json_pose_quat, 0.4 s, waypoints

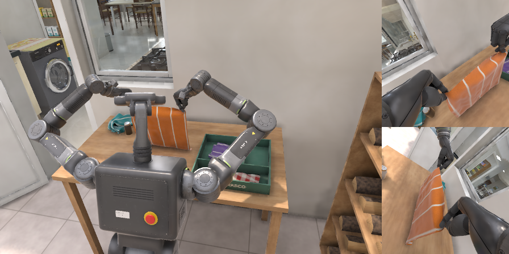R 525 -41 1003, 17 6 -98, 45 88 13, 0, tips 8 52 119, 19 37 119, 7 45 63, -10 43 56, -22 42 51. L 527 214 1003, 1 -35 -94, -95 29 -12, 0, tips 7 -49 122, 18 -47 124, 7 -46 64, -10 -43 56, -22 -42 51. Base. Camera -551 -347 1605, 82 21 -53, 20 -98 -6
{"right": {"position": [0.525, -0.041, 1.003], "rotation": [0.076, 0.239, 0.967, 0.050], "gripper": 0.000, "thumb": [0.008, 0.052, 0.119], "index": [0.019, 0.037, 0.119], "middle": [0.007, 0.045, 0.063], "ring": [-0.010, 0.043, 0.056], "little": [-0.022, 0.042, 0.051]}, "left": {"position": [0.527, 0.214, 1.003], "rotation": [0.099, 0.579, -0.796, 0.146], "gripper": 0.000, "thumb": [0.007, -0.049, 0.122], "index": [0.018, -0.047, 0.124], "middle": [0.007, -0.046, 0.064], "ring": [-0.010, -0.043, 0.056], "little": [-0.022, -0.042, 0.051]}, "base": [0.000, 0.000, 0.000]}

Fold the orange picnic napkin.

{"right": {"position": [0.486, -0.041, 0.964], "rotation": [0.046, 0.229, 0.972, 0.031], "thumb": [0.017, 0.058, 0.117], "index": [0.020, 0.035, 0.117], "middle": [0.006, 0.045, 0.063], "ring": [-0.010, 0.043, 0.055], "little": [-0.021, 0.042, 0.051]}, "left": {"position": [0.488, 0.215, 0.964], "rotation": [0.104, 0.563, -0.811, 0.118], "thumb": [0.016, -0.060, 0.119], "index": [0.020, -0.035, 0.119], "middle": [0.006, -0.045, 0.063], "little": [-0.021, -0.042, 0.051]}}
